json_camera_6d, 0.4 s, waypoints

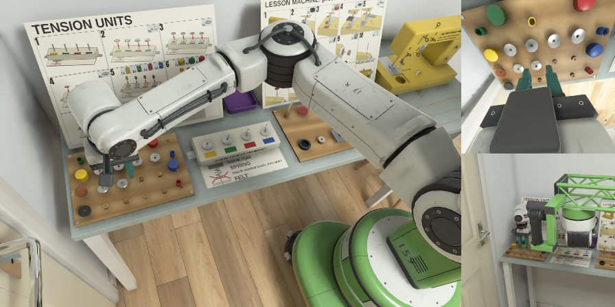R -251 46 716, -11 54 83, 93 -23 28, 32. Base. Camera 704, 12 -54 -83
{"arm": {"position": [-0.251, 0.046, 0.716], "rotation": [-0.343, -0.806, 0.483, 0.933, -0.232, 0.276], "gripper": 0.032}, "base": [0.000, 0.000, 0.000]}

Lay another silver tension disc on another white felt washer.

{"arm": {"position": [-0.259, 0.067, 0.745], "rotation": [-0.343, -0.808, 0.479, 0.932, -0.229, 0.281], "gripper": 0.032}, "base": [0.000, 0.000, 0.000]}
